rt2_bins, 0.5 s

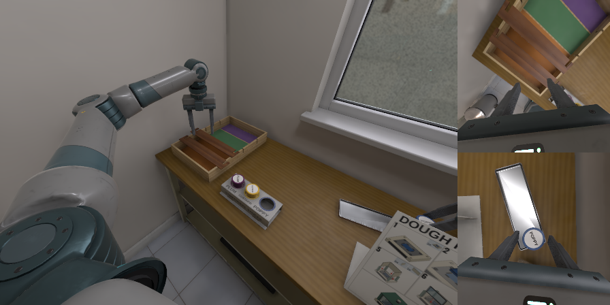R 777 -337 71, 8 26 -96, 95 -31 0, 78. L 617 532 218, 0 0 -100, 63 -77 0, 72. Base. Camera 127 49 652, 63 44 -64, 57 -82 0

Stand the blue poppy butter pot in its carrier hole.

0 127 128 128 127 127 128 157 128 128 128 128 128 128 111 128 128 128
